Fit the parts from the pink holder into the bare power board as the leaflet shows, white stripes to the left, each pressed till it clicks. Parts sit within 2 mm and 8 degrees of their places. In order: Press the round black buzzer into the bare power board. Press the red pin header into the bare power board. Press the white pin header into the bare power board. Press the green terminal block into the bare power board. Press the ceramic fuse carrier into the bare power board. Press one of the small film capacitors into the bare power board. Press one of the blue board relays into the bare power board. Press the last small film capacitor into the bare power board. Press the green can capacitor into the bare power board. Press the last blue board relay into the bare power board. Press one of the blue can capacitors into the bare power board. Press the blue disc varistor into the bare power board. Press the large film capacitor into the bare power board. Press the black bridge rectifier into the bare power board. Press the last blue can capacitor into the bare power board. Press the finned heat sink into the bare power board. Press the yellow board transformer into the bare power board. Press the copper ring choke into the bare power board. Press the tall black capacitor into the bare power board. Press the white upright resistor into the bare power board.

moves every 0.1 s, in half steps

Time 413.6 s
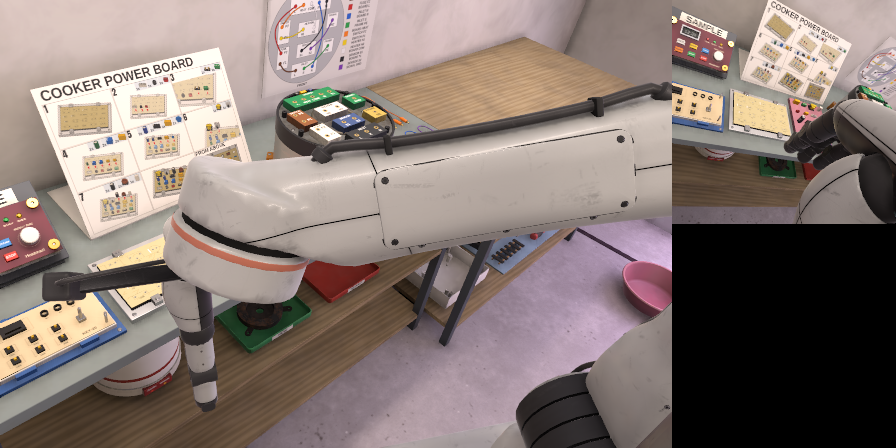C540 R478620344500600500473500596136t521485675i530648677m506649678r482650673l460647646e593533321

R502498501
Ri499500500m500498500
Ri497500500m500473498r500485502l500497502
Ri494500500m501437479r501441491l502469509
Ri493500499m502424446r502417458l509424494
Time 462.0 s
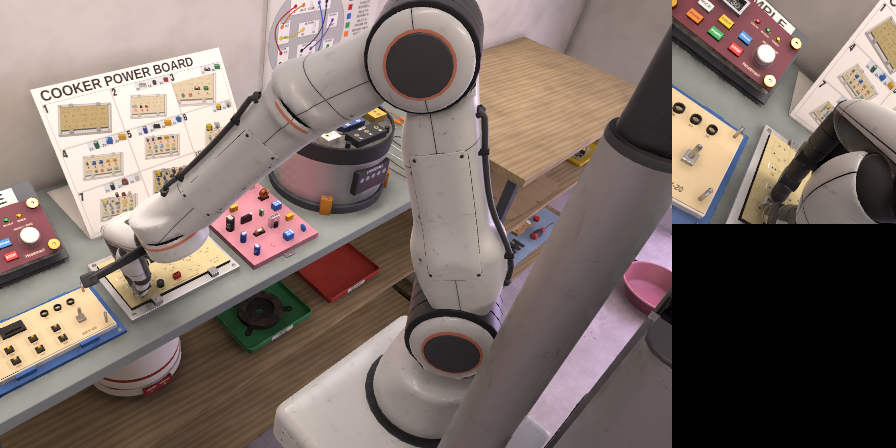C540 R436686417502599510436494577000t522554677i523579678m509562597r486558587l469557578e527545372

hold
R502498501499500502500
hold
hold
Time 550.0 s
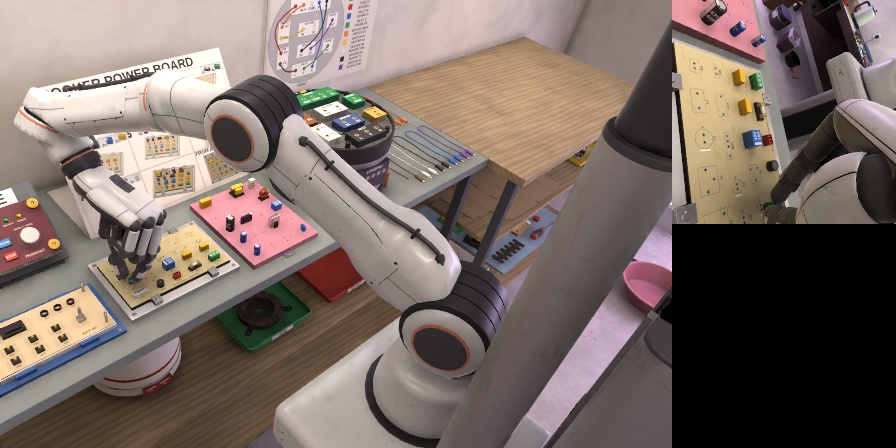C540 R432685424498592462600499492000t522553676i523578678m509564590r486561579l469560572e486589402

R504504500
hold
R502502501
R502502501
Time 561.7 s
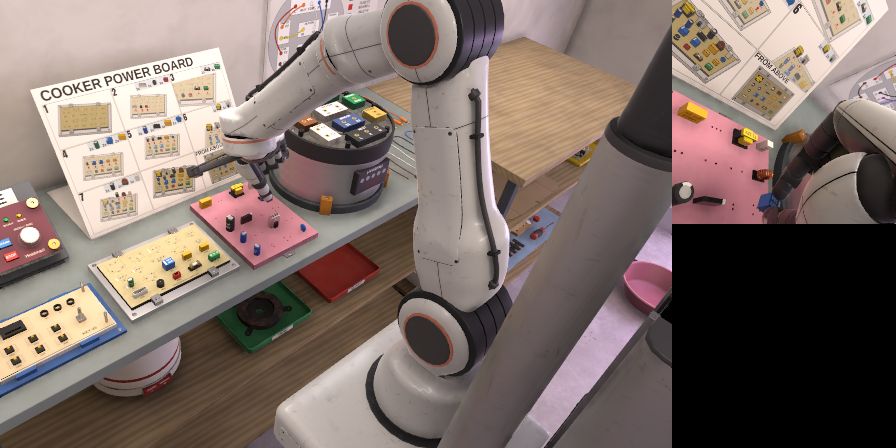C540 R484676483534593515476494597000t521551676i523582678m509563589r486560579l469560572e533547389

R459500457501568498500
R460500459499566497500
R460500459499566497500
R462500460499566497500
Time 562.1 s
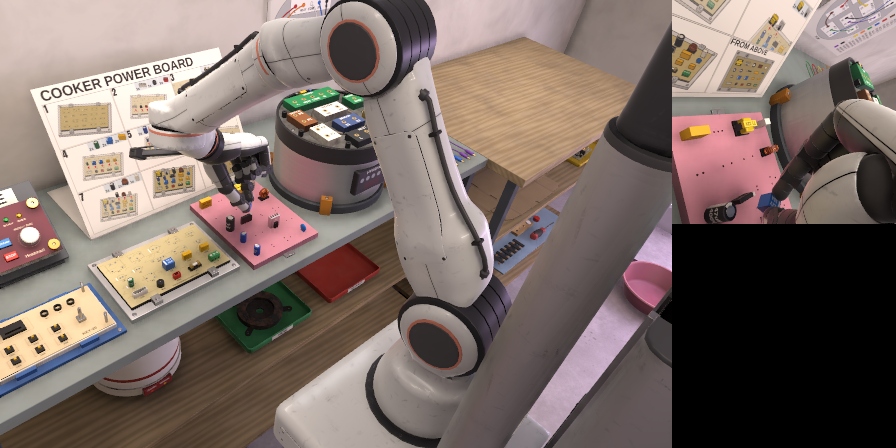C540 R476676473537593497525493597000t521551676i523582678m509563589r486560579l469560572e518554393

R462500460499566497500
R462500460499566497500
R463500461499564497500
R464500459499566497500
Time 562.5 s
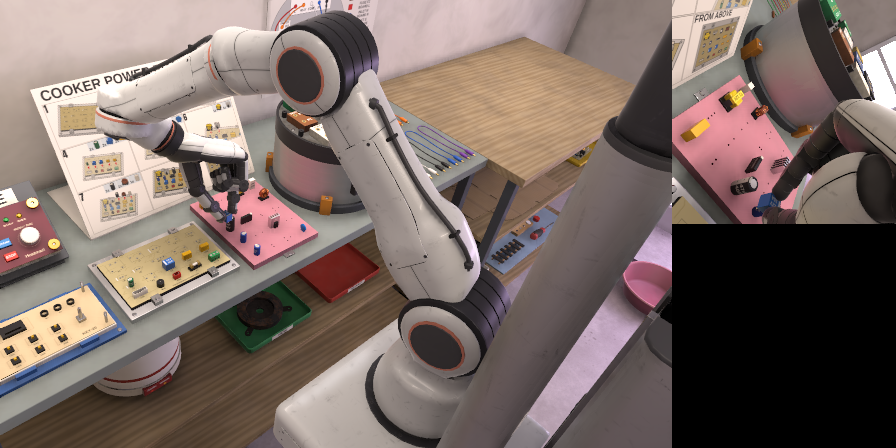C540 R467676463531593480567493574000t521551676i523582678m509563589r486560579l469560572e505564398

R466500460499566497500
R466500460498568499500
R468500460498568499500
R470500461498566499500
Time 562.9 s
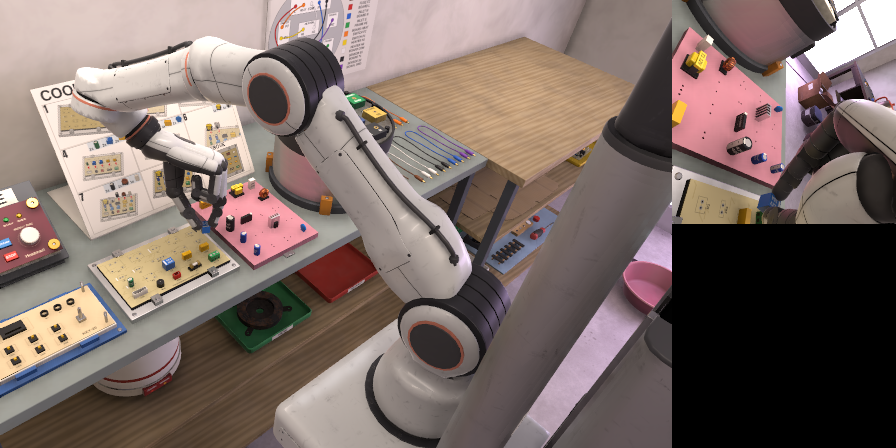C540 R458676453518593467594493532000t521551676i523582678m509563589r486560579l469560572e497576404

R468502460498566499500
R470500459498566499500
R471500457498568499500
R471500457498568499500
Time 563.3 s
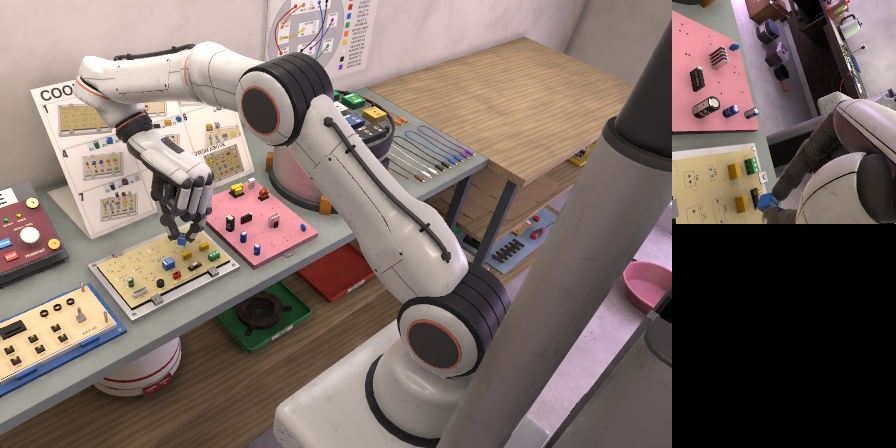C540 R450676443501592462598493484000t521551676i523582678m509563589r486560579l469560572e495583410

R469500456498568499500
R471500457498566499500
R473498458498564499500
R478500462499558502500
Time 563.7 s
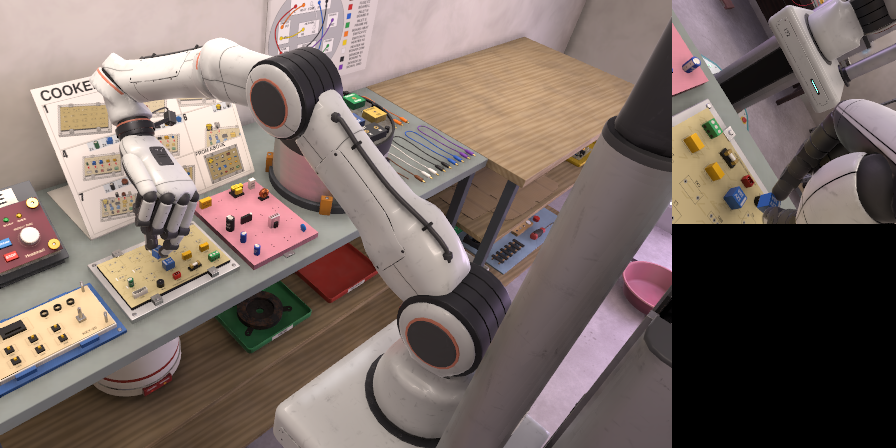C540 R442677433484592465580492440000t521551676i523582678m509563589r486560579l469560572e498581412

R483504470499546502500
R490514481499530502500
R497530490500516500500
R503534499500508500500
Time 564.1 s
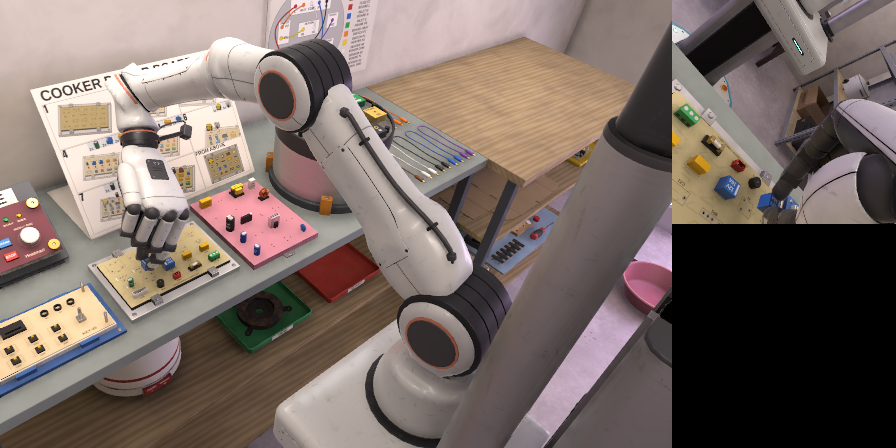C540 R439682429477592469567492426000t521551676i523582678m509563589r486560579l469560572e500578411

R506528502
R506516502
hold
hold
hold
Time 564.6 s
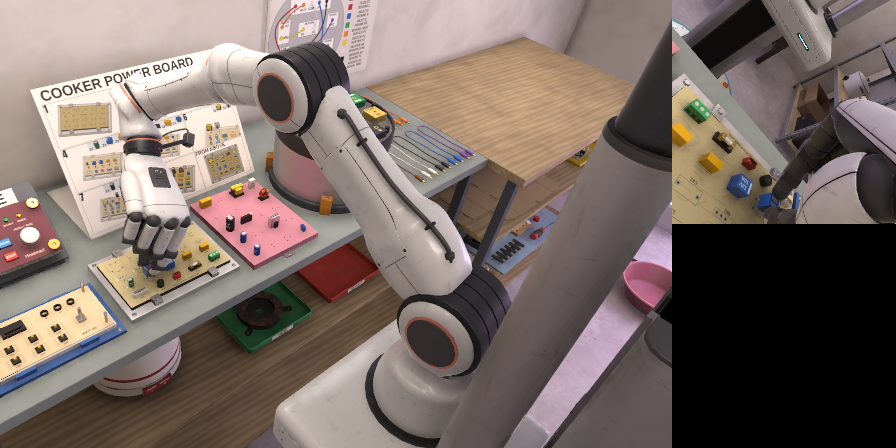C540 R439685430477592469566492425000t521551676i523582678m509563589r486560579l469560572e500580412

hold
R503500499
hold
R503502499
R503504499
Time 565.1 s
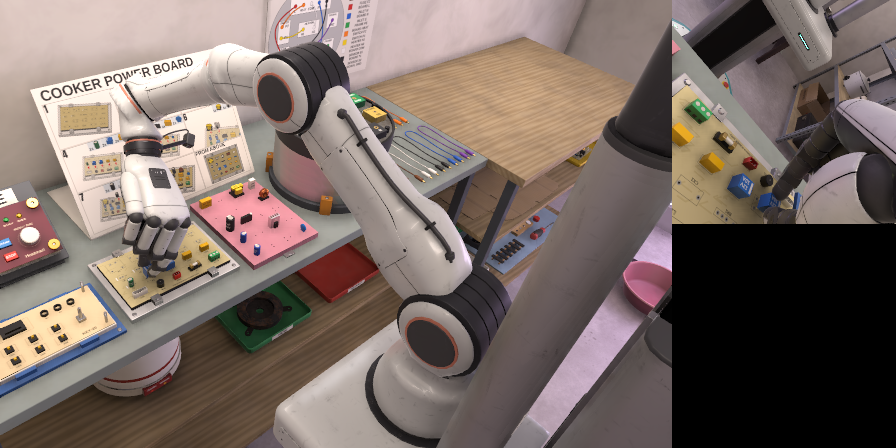C540 R439685430477592469566492425000t521551676i523582678m509563589r486560579l469560572e500580412

R503504499
R503502499
R503502499
hold
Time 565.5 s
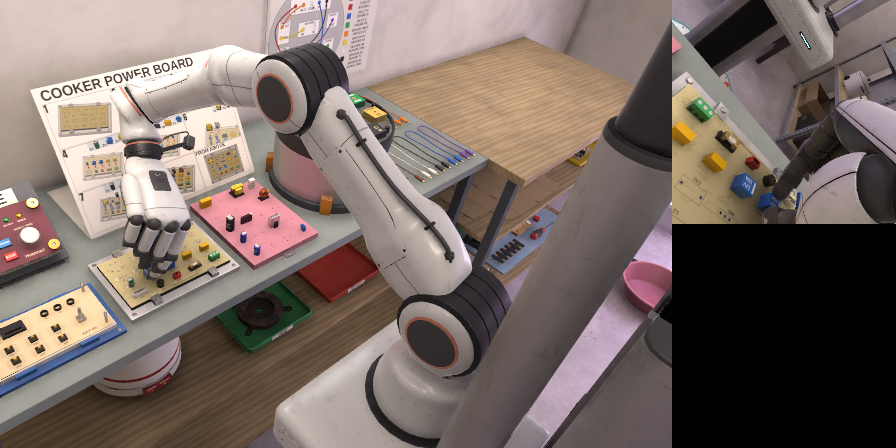C540 R439686429477592469566492425000t521551676i523582678m509563589r486560579l469560572e499580412

R502500501
hold
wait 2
R503502499
R503506499
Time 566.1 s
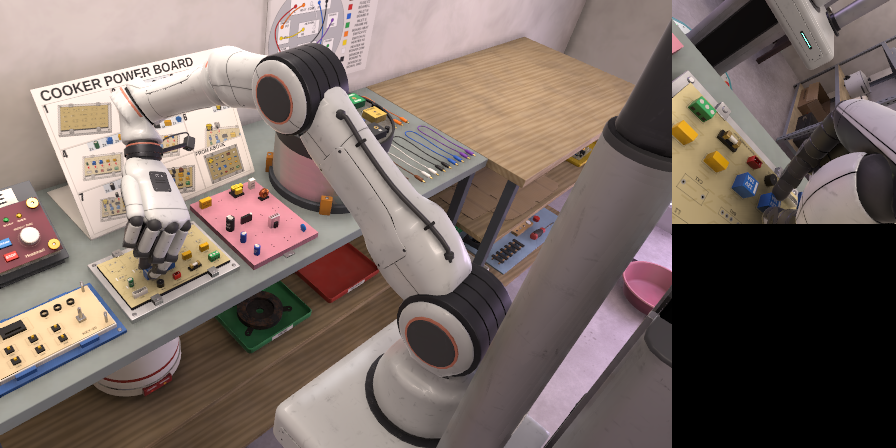C540 R439687430477592469566492425000t521551676i523582678m509563589r486560579l469560572e499580412

R503508499
R503512499
R503514499
R503516499500500500500
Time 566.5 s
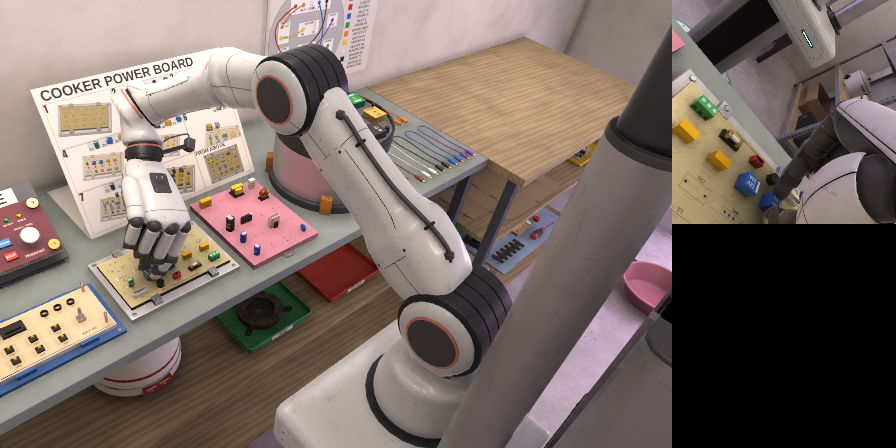C540 R439687430476592469566492425000t520552676i522582678m509563589r486560579l469560572e499581413

R503516499
Rt504513496m500501500r499501500
R503506497
R503498497500500500500t503514496
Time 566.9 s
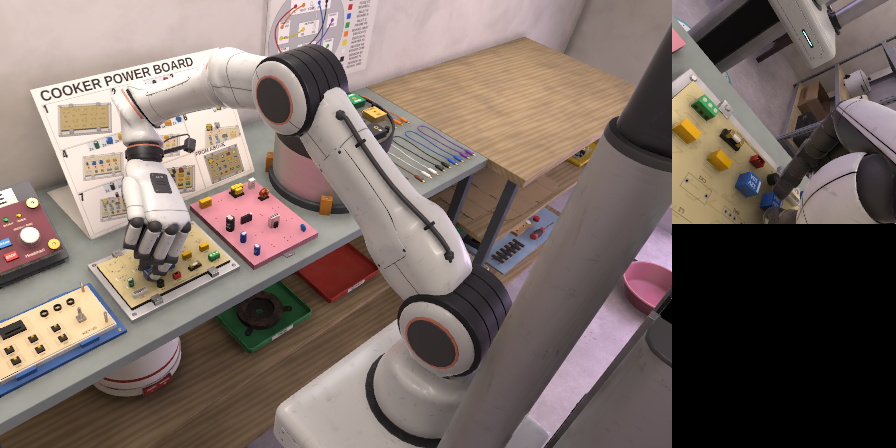C540 R439688430476592469566492425000t520552676i522583678m510564589r485561580l469560572e499581413

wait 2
R503496499t502512496i502487496
R503494499t502509497i502491497
R501494498t501507498i501493498
R501492498t501505499i501495499
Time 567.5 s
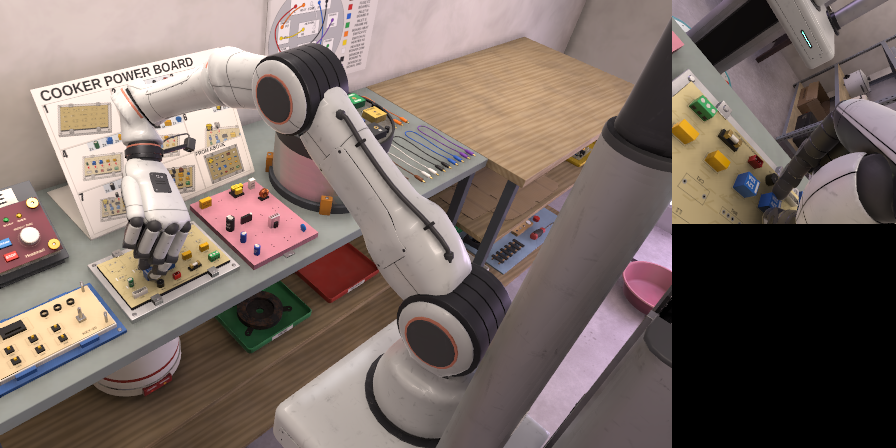C540 R439687430476592469566492425001t521550676i523583678m510564589r485561580l469560572e499580413

R503490499t500502500i500498500
R503488499t499500500i499500500
R503486499t499499500i499502500
R502482501t500501500i500501500
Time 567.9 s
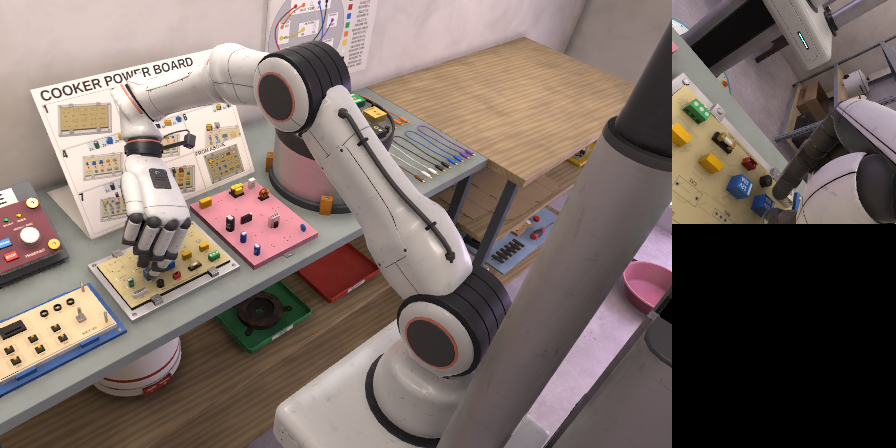C540 R439685429476592469566492425002t520550676i522583678m510564589r485561580l469560572e500579412

R506474502500498500500t500497500i499503500m500498506r500497504l501497503
R513474505500494500500i500503500m500499505r501496505l500498504
R527482514500488500500t501497500m499498510r500498508l501497508
R539492521500482500500m499500507r500499505l501499505
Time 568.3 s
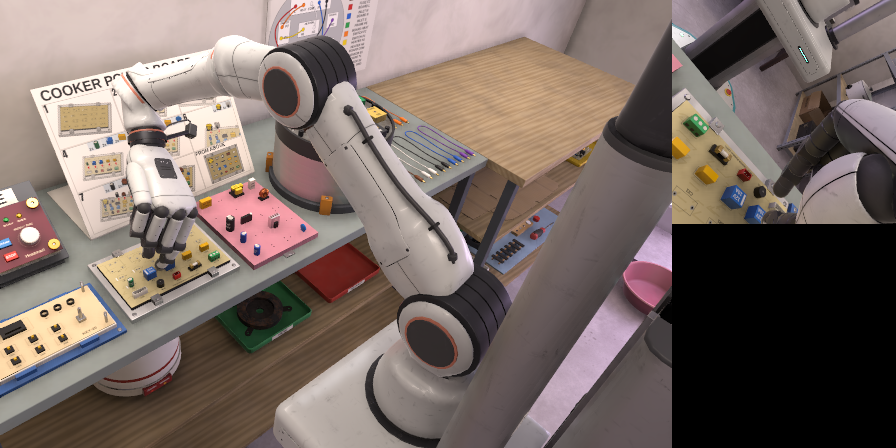C540 R443680432478592468570493429005t521548676i522586678m509562598r486557587l469556579e501577412

R553498529500474500500m500500504r500500503
R562500534500470500500m500500503r500500503l501500502
R567500538501468498500m500500503r500500503l500500502
R568500536503466499500m500500503r500500503l500500502
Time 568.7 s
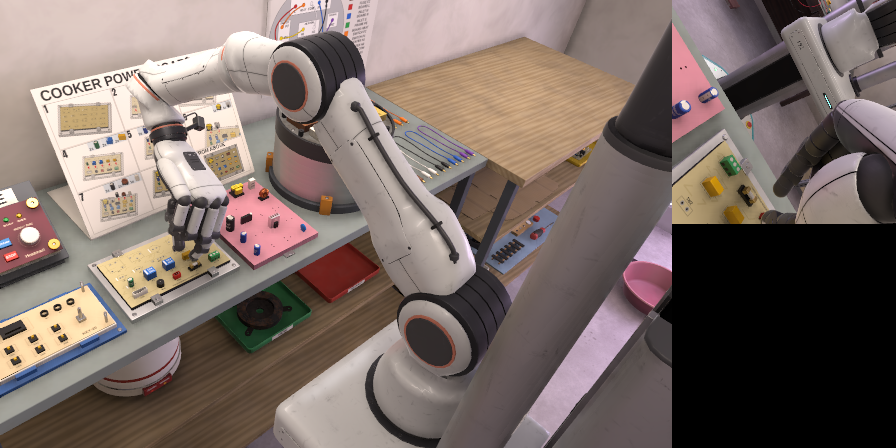C540 R456680439484592464584494447005t521547676i523586678m509562602r486557591l469556582e504576413

R568500536503466499500m500500503r500500503l500500503
R570500537503466499500m500500503r500500503
R570500537501468498500
R568498536501468498500l501500501
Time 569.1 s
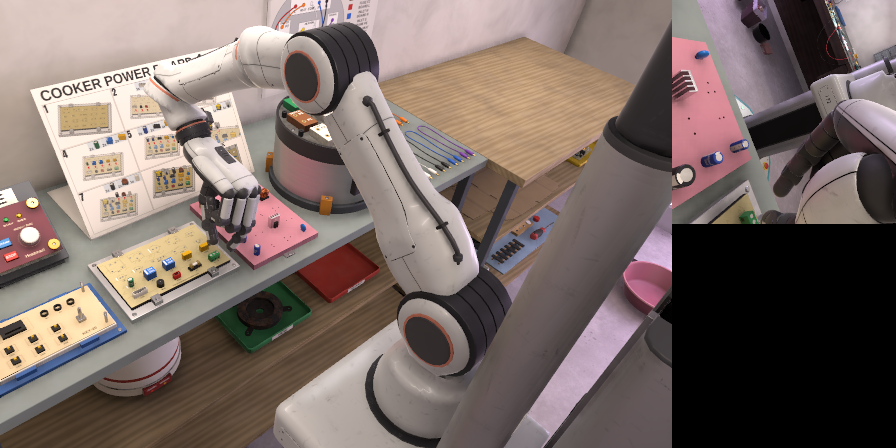C540 R471680447492592462595495469005t521547676i523586678m509562605r486557594l469556584e508572413

R564500535503468497500
R563502532503468497500
R550502525503474499500
R538506518501482498500
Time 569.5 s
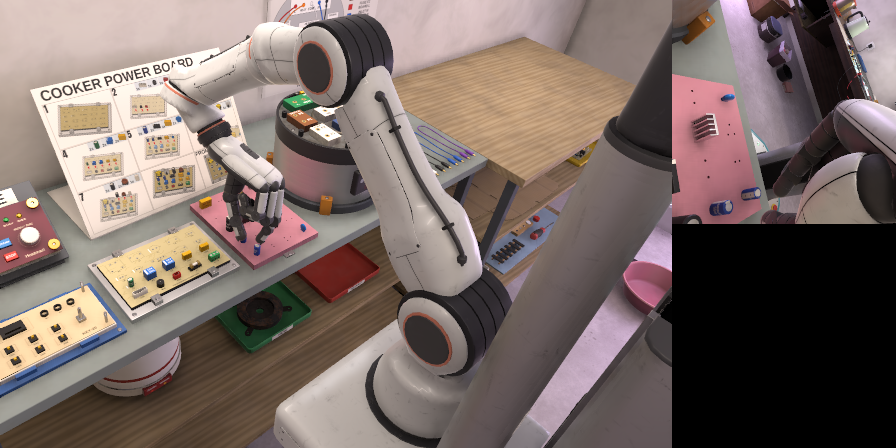C540 R483681454500592462599496489005t521547676i523586678m509562605r486557594l470556585e511569412

R522510510501490498500
R509514504503494499500
R504508500503498499500
hold
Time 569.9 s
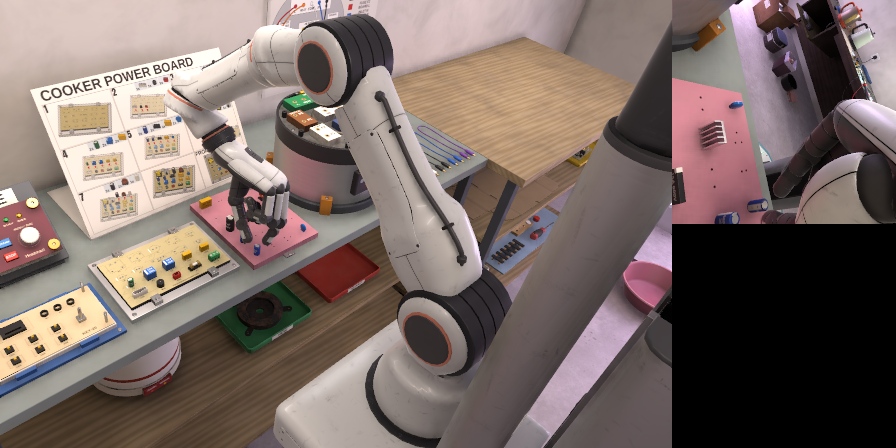C540 R486683455502593463600495492005t521547676i523586678m509562605r486557594l470556585e512569412

hold
hold
R502502501
R503508503
R503516503
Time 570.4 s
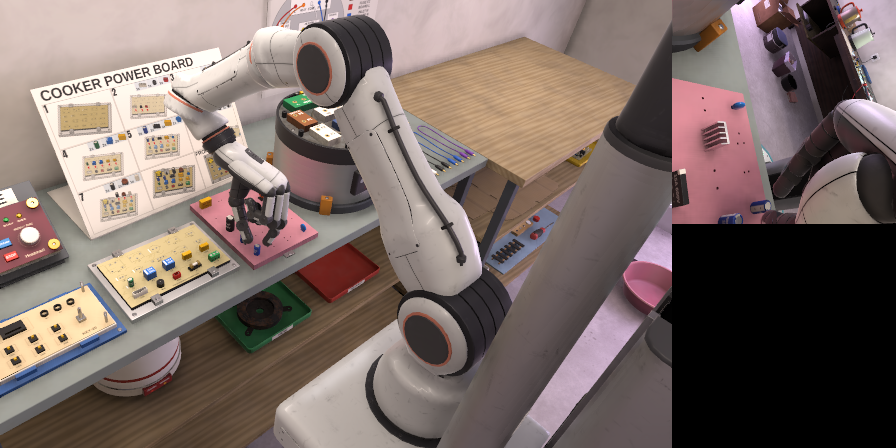C540 R486684455502593463600495492005t521547676i523586678m509562605r486557594l470556585e511569413

R502522501
R501518498
R501512498
hold
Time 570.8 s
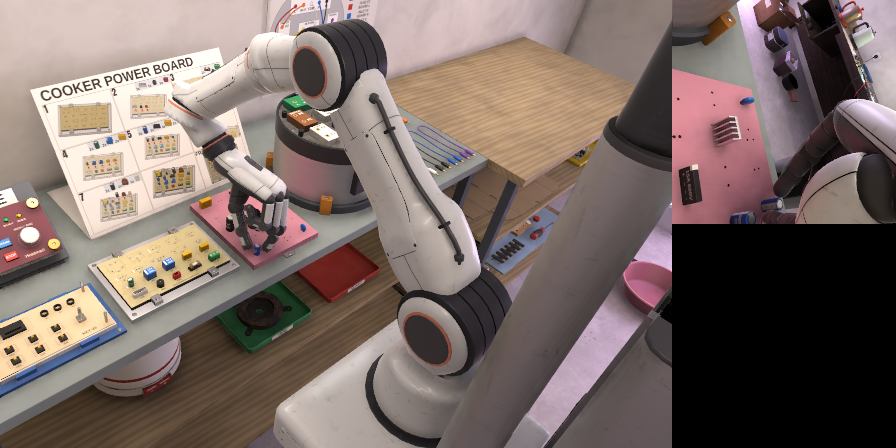C540 R486688455502593463600494492005t521547676i523586678m509562605r486557594l470556585e510571414

hold
R502498501
Rt500504500i500495500
hold
Rt500504500i500495500
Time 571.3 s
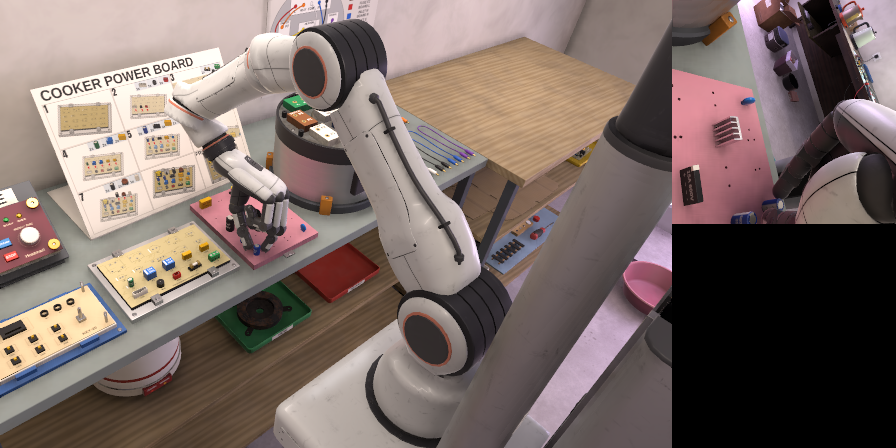C540 R486688455502593463600495492001t522550676i523583678m509562605r486557594l470556585e510571414

Rt500504500i501495500
Rt500502499i501496499r500500499l500500499
Rt500507498i501491497m500500496r500500496l500500497
Rt501513496i502487495m500499495l501500496
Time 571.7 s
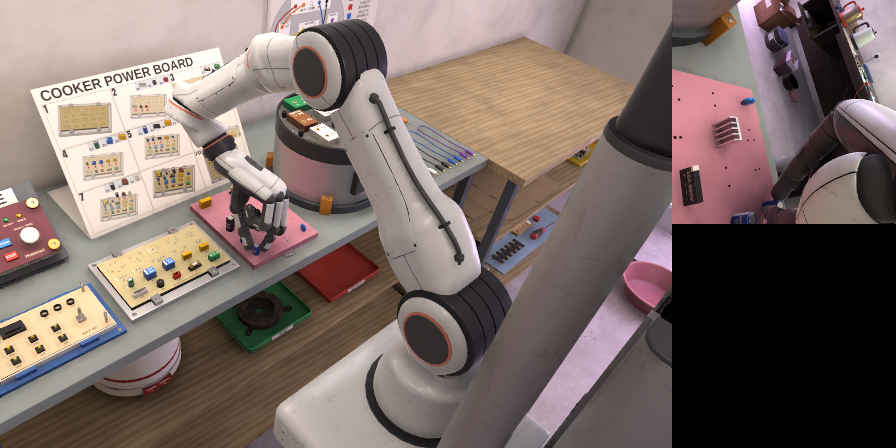C540 R486688455502593463600495492000t522551676i523580678m509562604r486557593l470556584e510571414

Rm500500495r500500496l501501496
Rt501515495i502486495m500500495r500500496l501501496
Ri502486495m500500496r500500496
Rm500500496r500501496l500501497
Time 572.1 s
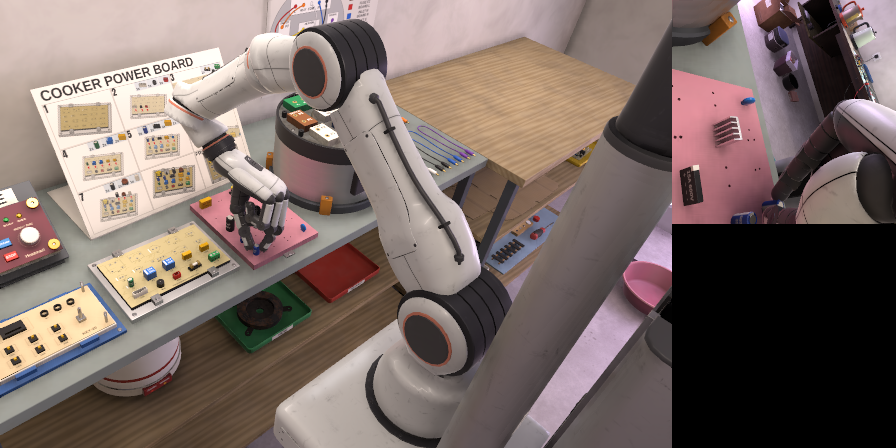C540 R486688455502593463600495492000t521552676i523580678m509562598r486557587l470557578e510571414

Rt502515495i503485495m500500496r500501496l500501497
Rm500500496r500501496l500501497
R503492499m500500496r500501496l500501497
R501482498m500501496l500501497
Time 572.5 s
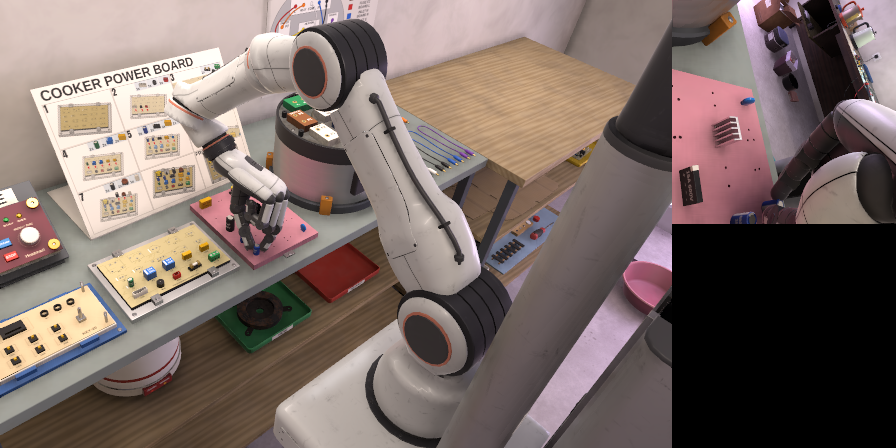C540 R486688455502593463600495492000t522552676i524580678m509562593r486558582l469558575e510571414

R501468498r499502498
R501456498500498500500m500502498
R493456495500494500500
R482470491500486500500r500502499
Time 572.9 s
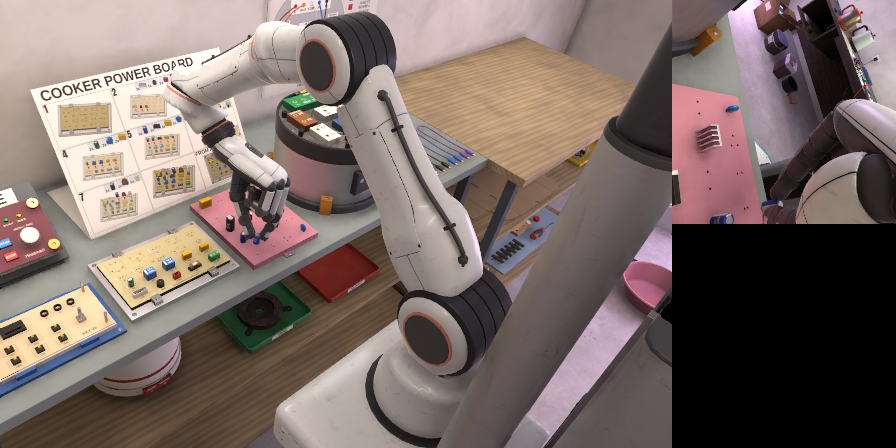C540 R485680455502593463600495494000t522552676i524580678m509564589r486560580l469559573e512567411

R465486485498472499500
R448494478498458499500
R434498471500450500500
R428500469500444500500
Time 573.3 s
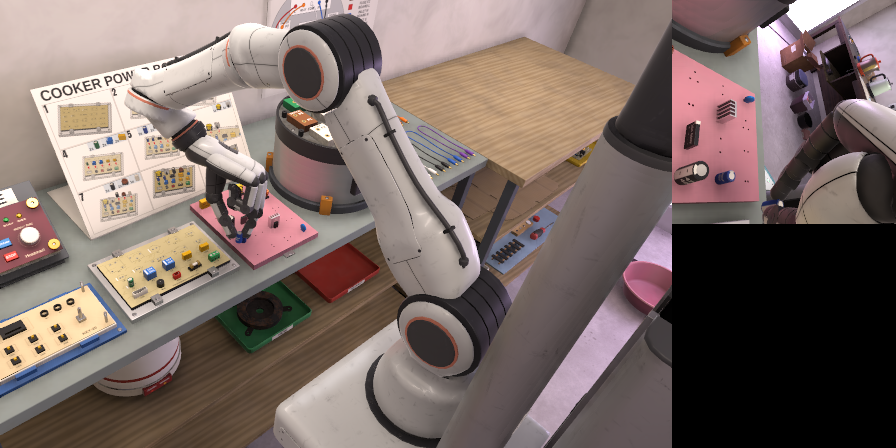C540 R475678451513592464597495523000t522552676i524580678m509564589r486561580l469559572e506568405

R425500467500440500500
R424500469499438502500
R424498469499440502500
R425498467501440503500
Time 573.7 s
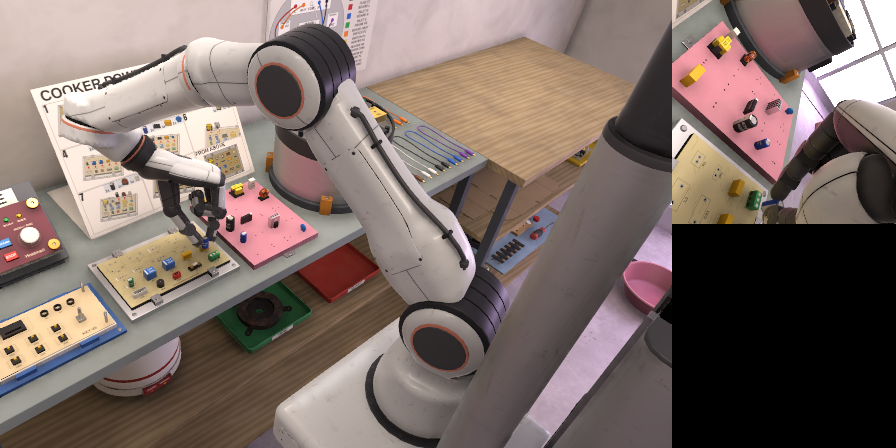C540 R459678444529592473577495564000t522553676i524580678m509564589r486561580l469559572e499568395

R425498466501440503500
R427498466499440502500
R426498468499440504500
R430498470499442504500
